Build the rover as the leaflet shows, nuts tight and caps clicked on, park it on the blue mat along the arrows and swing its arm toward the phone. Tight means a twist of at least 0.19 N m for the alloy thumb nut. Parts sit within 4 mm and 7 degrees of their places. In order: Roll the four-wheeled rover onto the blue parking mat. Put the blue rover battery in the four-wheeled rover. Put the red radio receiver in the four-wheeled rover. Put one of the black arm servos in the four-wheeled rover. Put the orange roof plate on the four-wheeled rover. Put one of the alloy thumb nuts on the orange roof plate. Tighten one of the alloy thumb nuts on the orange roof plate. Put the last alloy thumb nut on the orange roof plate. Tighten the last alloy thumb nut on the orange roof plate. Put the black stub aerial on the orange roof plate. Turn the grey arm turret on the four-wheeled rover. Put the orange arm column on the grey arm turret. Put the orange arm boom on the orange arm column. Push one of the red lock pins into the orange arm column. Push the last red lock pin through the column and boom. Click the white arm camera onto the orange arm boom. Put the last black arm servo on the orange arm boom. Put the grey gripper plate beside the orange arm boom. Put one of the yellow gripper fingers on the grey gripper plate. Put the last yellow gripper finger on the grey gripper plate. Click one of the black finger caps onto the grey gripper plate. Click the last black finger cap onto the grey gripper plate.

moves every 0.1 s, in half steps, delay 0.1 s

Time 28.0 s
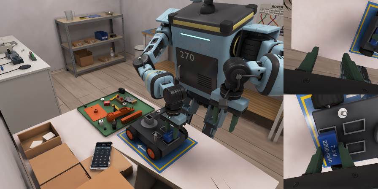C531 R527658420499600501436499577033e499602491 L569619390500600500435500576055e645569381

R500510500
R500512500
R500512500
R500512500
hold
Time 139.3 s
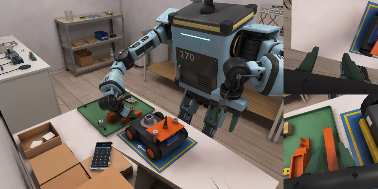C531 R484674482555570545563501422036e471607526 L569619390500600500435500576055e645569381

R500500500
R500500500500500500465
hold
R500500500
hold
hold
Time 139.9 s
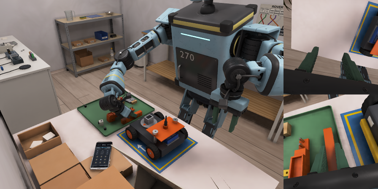C531 R484674482555570545563501422019e471607527 L569619390500600500435500576055e645569381

hold
R500482500502502500500
R500462500505508505500
R498448500514520514500
R498446500527534522500e478458509
R500446500536544528500e477448503
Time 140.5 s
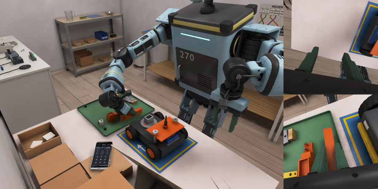C531 R484667482555570545557508418019e468603529 L569619390500600500435500576055e645569381

R500446498542552532500e481454505
R503448496544554533500e485464504
R503450494543554535500e490466501
R506458489543556535500e495470495
R509462481543556535500e498470488
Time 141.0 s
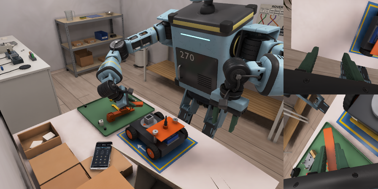C531 R484652481555571545500554416019e463590530 L569619390500600500435500576055e645569381

R514468474543556535500
R515470470543554535500
R517472466543554535500
R520476462543556535500
R522480459541556534500
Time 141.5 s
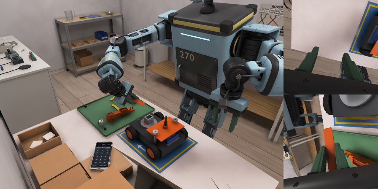C531 R488644474555571545444571457019e465584522 L569619390500600500435500576055e645569381

R523484457541556534500
R523484455543556535500
R523484455543556535500
R523484455543556537500
R523484455541556534500
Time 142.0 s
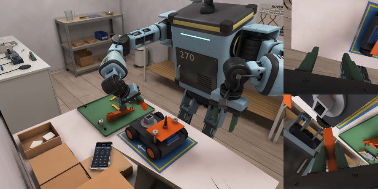C531 R494640463555571544417555514019e469580513 L569619390500600500435500576055e645569381

R525484455541556534500
R523484455541554534500
R520488461536548530500
R517492468531540525500
R511502479520528517500
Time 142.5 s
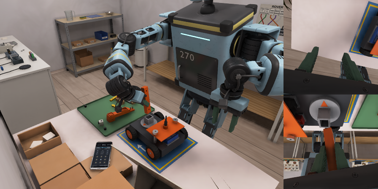C531 R500635451554572544427513568019e478576501 L569619390500600500435500576055e645569381

R506510489511516510500
R501516496
R500514498
R500508500
R500502500500500500500
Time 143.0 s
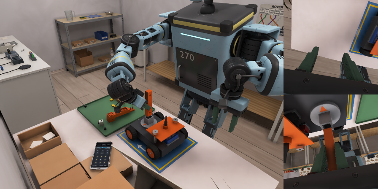C531 R502638448554572543437500578019e481577498 L569619390500600500435500576055e645569381

hold
hold
R500502500
R500504500502500498500
R500508500
R502512500
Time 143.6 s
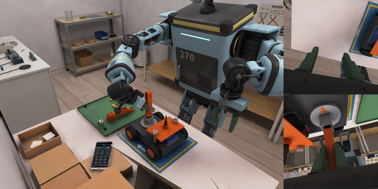C531 R502639448554572544437500578019e482578497 L569619390500600500435500576055e645569381

R500514500
R500512500
R500508500
hold
hold
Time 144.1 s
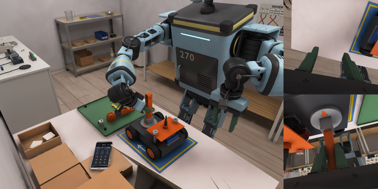C531 R502642448554572544437500578019e482580497 L569619390500600500435500576055e645569381

hold
R500508500
R500518500
R500524500
R500524500
R498524500
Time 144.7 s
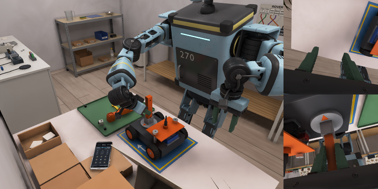C531 R502645448554572544437500578019e483582496 L569619390500600500435500576055e645569381

R500522500
R500514500
hold
hold
R500504500500500502510
hold
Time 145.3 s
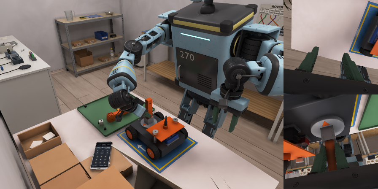C531 R502649448554572544437500578019e485585496 L569619390500600500435500576055e645569381

hold
hold
hold
hold
R489484490
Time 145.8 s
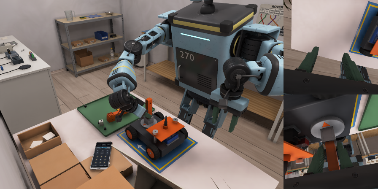C531 R502649448554572544437499578029e485585496 L569619390500600500435500576055e645569381

R478468483498500500500
R478458483495498505500
R479462491493498509517e485456508
R468478509487500516500e457448534
R453500531480500523500e434450563
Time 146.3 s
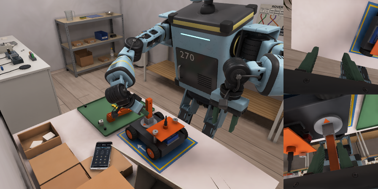C531 R497641445550577541437500577038e482576497 L569619390500600500435500576055e645569381

R432520551475500531500
R414536562471500534500
R407544569468500536500
R403544570468498538500
R402544572468498538500
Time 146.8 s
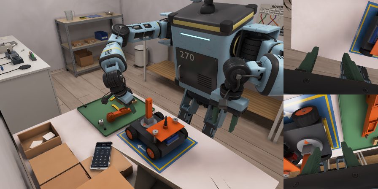C531 R478648458527594521437500577046e466567518 L569619390500600500435500576055e645569381

R403544570470500538500
R412542562473500534500
R428542552477498529500e484516582
R453540531485498518500
R476536513493500509500
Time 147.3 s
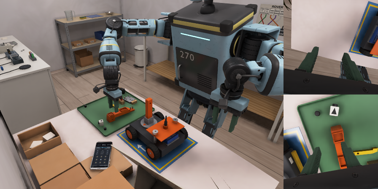C531 R453660477493600494435500576046e457567546 L569619390500600500435500576055e645569381

R490522502
hold
hold
hold
R498516500
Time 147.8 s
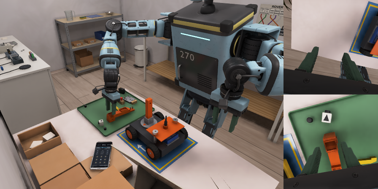C531 R451664477491599492435500576046e457569546 L569619390500600500435500576055e645569381

R496532497500500502500
R496538497
R497532495
R498520498
hold
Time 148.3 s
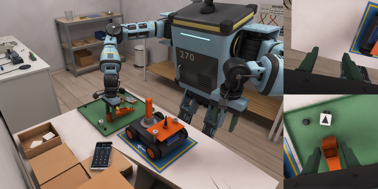C531 R450672477490599492435500576046e457574544 L569619390500600500435500576055e645569381

hold
R500500500500500500460
R500500500500500500460
R500500500500500500460
R500500500500500500469
hold
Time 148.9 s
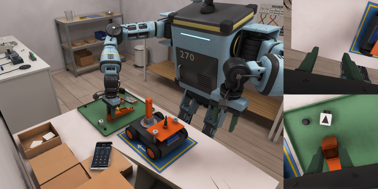C531 R450672477490599492435500576030e457574544 L569619390500600500435500576055e645569381

hold
R500478500500498500500
R500456500502490500500
R500436500504470501500
R504432501506450503500
R511428496508436503500e501454506
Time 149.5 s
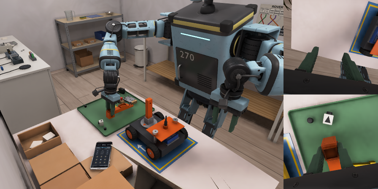C531 R450664476490599492428499569030e457569546 L569619390500600500435500576055e645569381

R524432489510426503500e503456496
R537438479510422503500e506462489
R546444475508420501500e507470483
R553446471508420501500e507470477
R559452472508422501500e508474473
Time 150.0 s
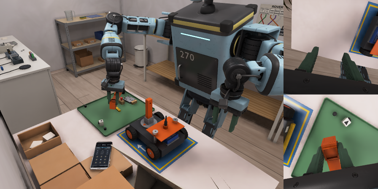C531 R457646473492599493401493508030e458558545 L569619390500600500435500576055e645569381

R559450470508422501500e510472471
R559448468508420501500
R559452468506420501500
R559452468506422501500
R559452468506422501500
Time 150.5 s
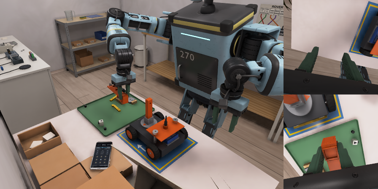C531 R473633465495600496422493438030e461551537 L569619390500600500435500576055e645569381

R561450471506420501500
R559450470504420501500e517478464
R559452468504420499500e520476461
R559452468504422499500
R557454470504422499500
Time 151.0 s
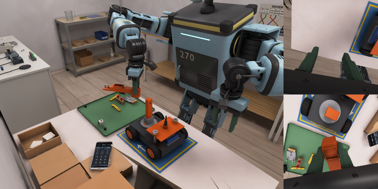C531 R491618456497600498492497400030e466545526 L569619390500600500435500576055e645569381

R553460471504424501500
R546474477504428501500
R533494485502438498500
R517514492502452498500
R507526497500468498500e501514492
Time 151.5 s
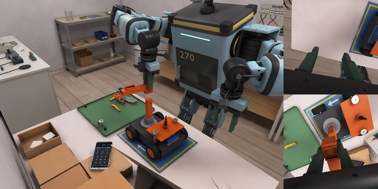C531 R503611450498600499550500413030e470545518 L569619390500600500435500576055e645569381

R500530498500482500500
R498526500
R500522502500498500500
R500508500
hold
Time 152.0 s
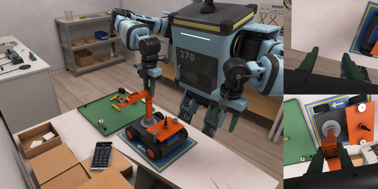C531 R503618450499600500564501423030e470549517 L569619390500600500435500576055e645569381

hold
R498502498
R499504496500502498500
R499506496
R500506498
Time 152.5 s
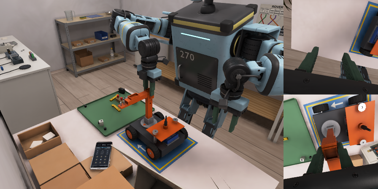C531 R503619449500600500563500422030e470550517 L569619390500600500435500576055e645569381

R500510500
R500512500
R500510500
hold
hold
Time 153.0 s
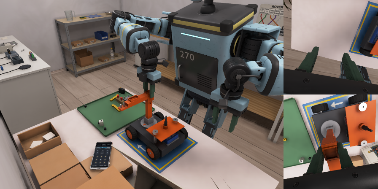C531 R503622449500600500563500422030e469551516 L569619390500600500435500576055e645569381

hold
R500508500
R500518500
R500524500
R500524500
R500524500
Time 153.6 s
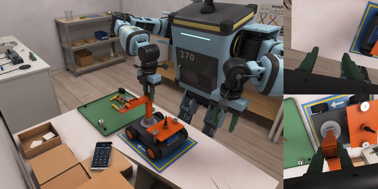C531 R503626449500600500563500422030e469554516 L569619390500600500435500576055e645569381

R500522500
R500512500
R500504500
hold
hold
R500504500500500500510
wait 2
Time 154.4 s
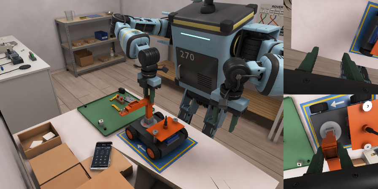C531 R503629449499600500563500422030e469555515 L569619390500600500435500576055e645569381

hold
hold
hold
hold
hold
R500478500500502500500 L498486500
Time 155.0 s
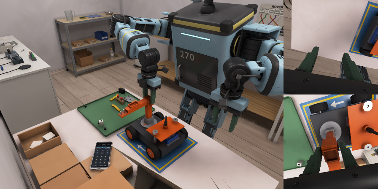C531 R503629449500600500563500422040e469555515 L569619390500600500435500576055e645569381

R500458500498504498500 L495472503
R498448502496510497500 L486472510
R497454508495516495490e492474525 L477480517500500500495
R484476528491528491500e476486553 L466490525
R470506552488538486500e461506583 L457500532500500500496
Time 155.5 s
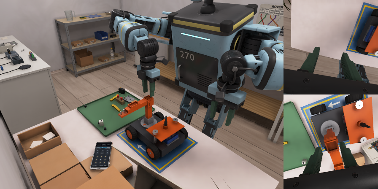C531 R502619451503600495552494415030e467550522 L564614394500600500435500576050e639567379

R454532576487544482500e452528616 L443508544500502500500
R446546591487548478500e457538637 L432512552
R443554597489550476500 L427518556500502500500
R443554597490550474500 L427520556
R445556597492550473500 L427520556e406500504
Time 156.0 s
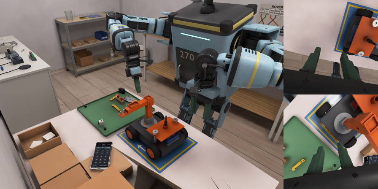C531 R488630475518596479507477403030e457561558 L546617407500600500436500577046e617567377

R443556597492550473500 L425518558500502502500e407498510
R443554597494548471500 L427520556
R443552599495546469500 L429522554
R443556599497546467500 L438532549500502500500
R443554597499546465500 L447536541
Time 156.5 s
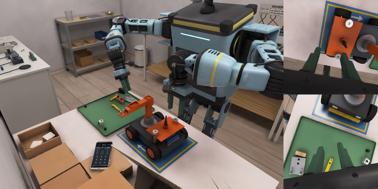C531 R474644499530588464462477410030e462571588 L529623420500600500436500577046e597568380

R443552595499544464500 L463544529
R446552593499540464500 L477550517502502502500
R454548580501534468500 L491552507e489522504
R465544559502526474500e507506509 L496548501e495518503
R486538528502516484500e497504495 L498542500
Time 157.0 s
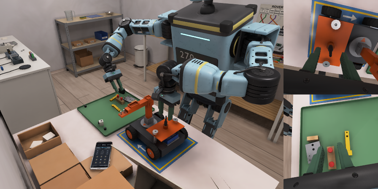C531 R460658522541577451428495431030e472576606 L521635426500600500437499578046e587575384

R500530502501508492500 L500534500
R505520497 L502522500
hold
R500500500
hold
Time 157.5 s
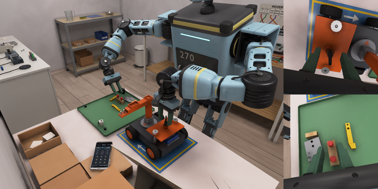C531 R459663524543575449424500435030e471578604 L521641426499600500438499578046e586578384

hold
hold
R509514491 L506518503500500498500
R516526484498502500500 L509534505
R519532481 L505542505500498498500
R517528480 L502536502
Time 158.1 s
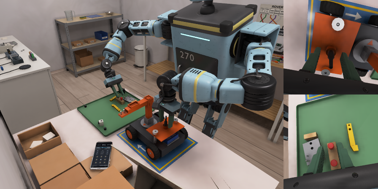C531 R462667522542575449423499436030e470579603 L522646427500600501437500578046e587580385

R510518487 L500524500500500500500
hold
R500500500
R500500500500500500470 L502500502500500500460
L500500500500500500460
